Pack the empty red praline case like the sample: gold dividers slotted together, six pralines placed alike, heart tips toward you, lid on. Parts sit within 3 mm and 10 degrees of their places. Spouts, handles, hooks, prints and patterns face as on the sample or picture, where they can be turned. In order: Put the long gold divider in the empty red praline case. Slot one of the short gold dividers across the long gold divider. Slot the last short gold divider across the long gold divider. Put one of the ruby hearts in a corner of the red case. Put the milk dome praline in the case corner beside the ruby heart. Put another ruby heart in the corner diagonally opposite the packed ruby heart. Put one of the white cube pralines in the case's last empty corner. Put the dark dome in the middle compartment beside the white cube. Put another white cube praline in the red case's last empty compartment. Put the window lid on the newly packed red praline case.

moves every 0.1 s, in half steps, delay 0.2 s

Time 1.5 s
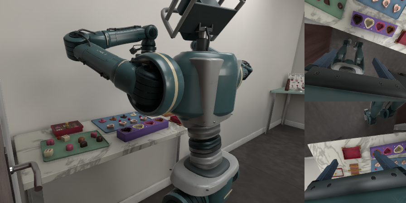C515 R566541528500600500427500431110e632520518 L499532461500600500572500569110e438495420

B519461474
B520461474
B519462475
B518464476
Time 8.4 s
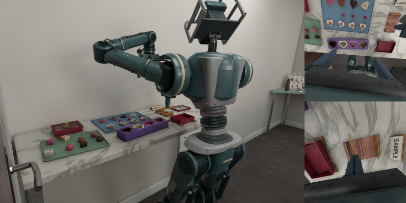C515 R535596581498600499439500579002e610549575 L497532518500600500587500550110e446499467

R559506421497500502500
R556510426496500501500
R548510436496500501500
R540510449
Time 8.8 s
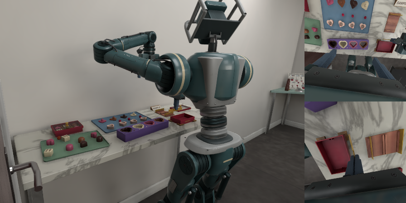C515 R548595564496600498439499579002e623552574 L498532518500600500587500550110e446499467

R527508466
R517504478498500501500
R506502491
hold
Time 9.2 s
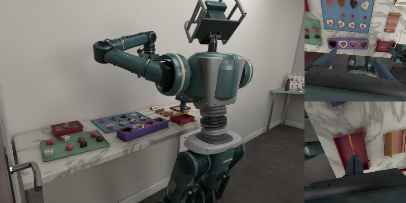C515 R556597552495600497439500579002e631553572 L498532518500600500587500550110e446499467

hold
R500500500
R500502500
R498510501
R498516501502500499500
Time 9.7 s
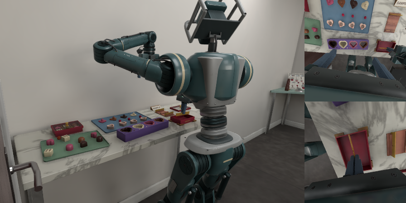C515 R557597551495600496439500579002e632554572 L497532518500600500587500550110e446499467

R501514502
R502506503
R503504505
R502506503
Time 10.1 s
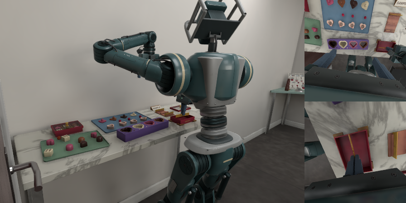C515 R557600551495600497439500579002e632555571 L497532518500600500587500550110e446499467

R503508500
R500508500
R499508498502500496500
R499508498505500494500
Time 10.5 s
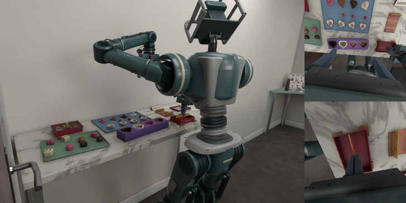C515 R558601552495600497439500579002e633555571 L497532518500600500587500550110e446499467

R496514498505500494500
R496522498504500495500
R499524498
R500520500
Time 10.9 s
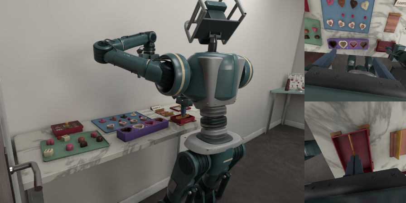C515 R557603552499600500439500579002e630556571 L497532518500600500587500550110e446499467

R500512500
R500504500
hold
hold
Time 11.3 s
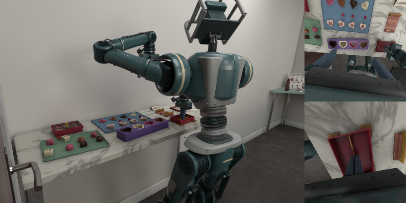C515 R557607552500600500439500579002e629557570 L498532518500600500587500550110e446499467

R500502500500500500511
hold
hold
hold
R500490500
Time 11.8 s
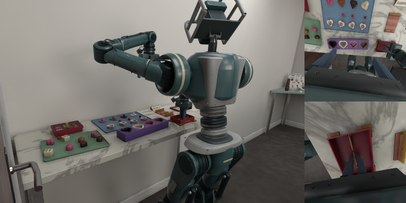C515 R557608552500600500439500579013e629557570 L497532518500600500587500550110e446499467

R501472502
R495458511
R482456527
R469466549
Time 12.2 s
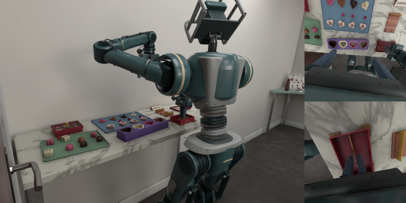C515 R557604552500600500439500579013e629556571 L497532518500600500587500550110e446499467

R459482566
R451494576
R451504579
R458508569
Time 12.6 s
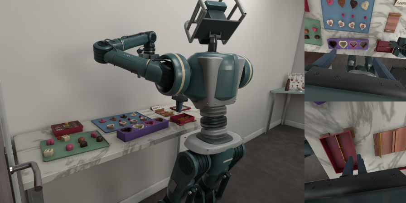C515 R550598564500600500439500579013e625552573 L498532518500600500587500550110e446499467

R464510557
R475508540
R484506526
R490504514
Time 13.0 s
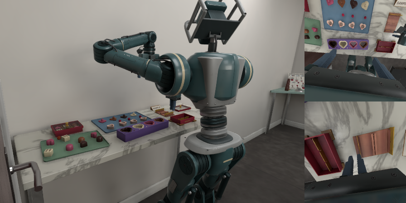C515 R541599577500600499439501579013e617550575 L497532518500600500587500550110e446499467

hold
hold
hold
R500510500
R501518502
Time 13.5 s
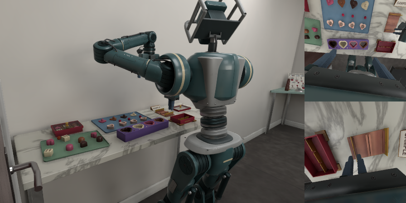C515 R540600580500600500439500579013e614550575 L498532518500600500587500550110e446499467

R503526500
R502528499
R500522500
R498514501
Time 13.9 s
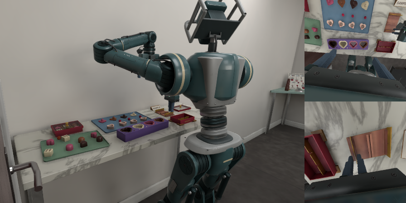C515 R540604580500600500439500579013e615551574 L497532518500600500587500550110e446499467

R500508500
hold
hold
R500500500500500500496
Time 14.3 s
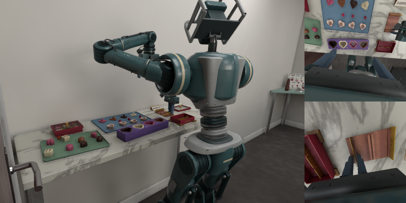C515 R540607580500600500439500579013e615553574 L497532518500600500587500550110e446499467

hold
R500500500500500500497
hold
R500496500500500500497
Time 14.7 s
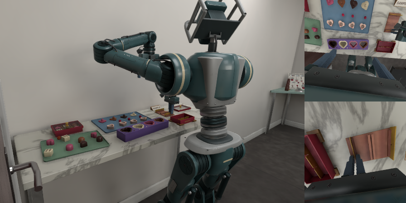C515 R540607580500600500439500579003e615553574 L497532518500600500587500550110e446499467

R500480500e500500500
R502462499500502500500
R507458493501512502504
R512462486501524502500
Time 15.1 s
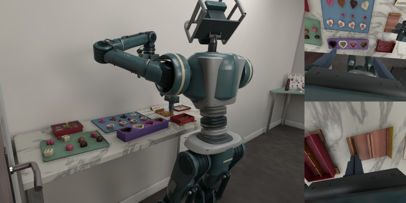C515 R540604580500600500439500579002e615553574 L497532518500600500587500550110e446499467

R518474480500532500500
R520484476500538500500
R520492476501540502500
R521494475501540502500
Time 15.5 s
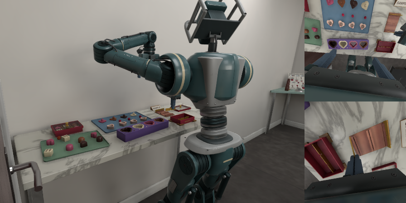C515 R543597577499600501455499589002e617551574 L498532518500600500587500550110e446499467

R521494475501538502500
R521494478501538502500
R520496476501540502500
R520498476500538503500
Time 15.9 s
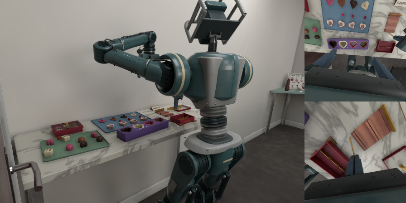C515 R547595571498600503483497599002e622553573 L498532518500600500587500550110e446499467

R521500475500538503500
R523500477500540503500e522494499
R523502477500540503500e520490501
R520502476500538503500
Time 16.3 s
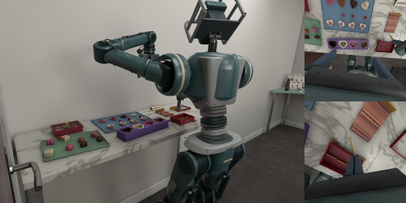C515 R552595566497600504512497599002e626555572 L498532518500600500587500550110e446499467

R520504476500538503500
R520504476500540503500
R521504475500540503500
R521506475500538503500
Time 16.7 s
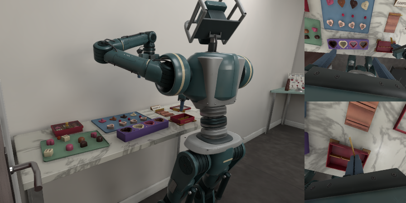C515 R556596561496600505541497591002e631555571 L497532518500600500587500550110e446499467

R521506478500538503500
R520506476500538503500
R518506480500534503500
R516504484500528503500
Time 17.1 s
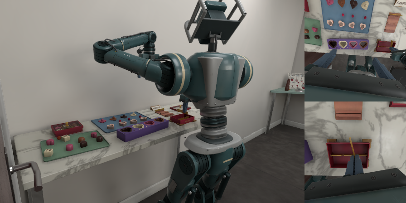C515 R561597556495600506565499576002e635558569 L497532518500600500587500550110e446499467

R509502489500518503500
R504502492500510500500
R502502496500506500500
hold
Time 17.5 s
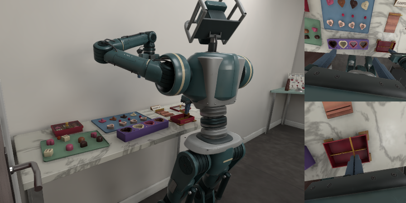C515 R564598553494600507578500563002e638560567 L498532518500600500587500550110e446499467

hold
R498510501
R497518500499500498500
R500514497
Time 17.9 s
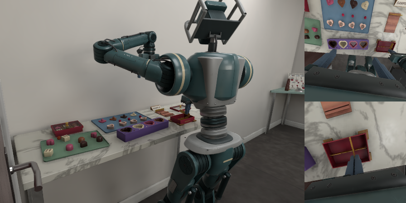C515 R564598552494600507579500561002e638560566 L498532518500600500587500550110e446499467

R502506496
R504504495
R503506498
R500508500
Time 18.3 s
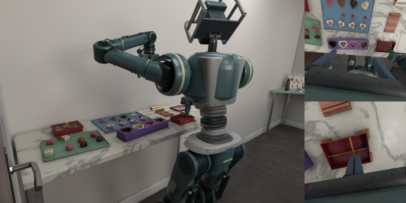C515 R564601552495600507579500561002e638561566 L497532518500600500587500550110e446499467

R498508501
R498508501495500496500
R498506501490500493500
R498512504490500493500
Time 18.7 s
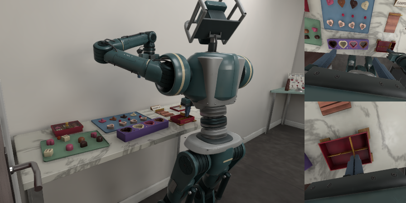C515 R564602552495600506579500561002e638562565 L497532518500600500587500550110e446499467

R498520504494500495500
R500524503
R498522501499500498500
hold
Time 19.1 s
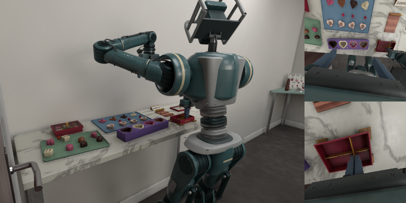C515 R564605552500600500579500561002e636562565 L498532518500600500587500550110e446499467

R498506501
hold
hold
R500502503500500500511
hold
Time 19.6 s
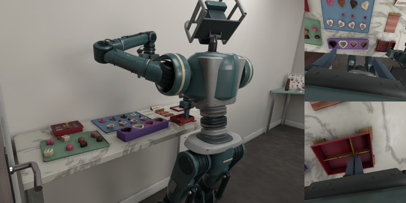C515 R564607552501600500579500561002e636563565 L498532518500600500587500550110e446499467

hold
hold
R500490497
R502470499
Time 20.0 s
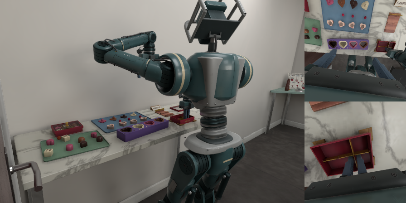C515 R564608552501600500579500561013e636563565 L497532518500600500587500550110e446499467

R495458506500494500500
R484456519500482500500e482464527
R475468530500472500500e476460529
R469482539500466500500e475470523
